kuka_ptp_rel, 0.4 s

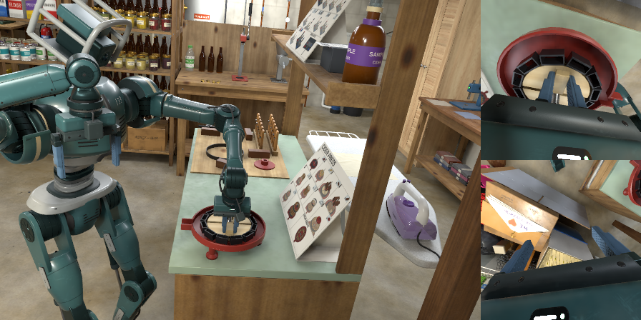R joints 133 54 -100 108 -58 106 -109, 372 -239 408, 0 0 -100, 26 97 0, 110. L joints 87 27 -104 80 -91 86 -1, 499 168 88, -11 18 -98, -81 -58 -1, 23. Torso joints 440. Base. Camera 1043 -725 798, -47 79 -41, 83 54 9

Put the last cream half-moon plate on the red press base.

L: PTP_REL {A1 -0.01, A2 0.05, A3 0.03, A4 0.04, A5 -0.01, A6 -0.05, A7 -0.01}
L: GRIP(38.4)
